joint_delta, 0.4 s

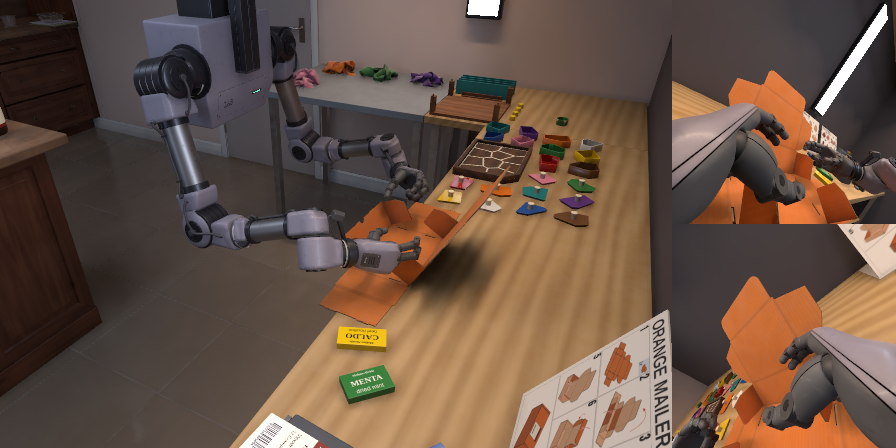R joints 13 7 98 68 -57 32, 582 -111 938, 6 98 -17, 99 -8 -9, 65, tips 15 7 124, 24 86 125, 5 87 125, -11 40 66, -27 38 59. L joints 3 13 104 94 -52 -2, 504 100 937, 1 -98 -17, -95 5 -31, 65, tips 15 -7 125, 24 -87 125, 5 -87 125, -11 -40 66, -27 -38 59. Torso joints 439. Base. Camera 900 -1032 1551, -40 76 -51, 89 46 0

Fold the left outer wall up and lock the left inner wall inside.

R478497491506526476499t500500500i500500500m500500500r500500500l500500500 L523497437532476448501t500500499i500500500m500500500r500499499l500500500 B500500500
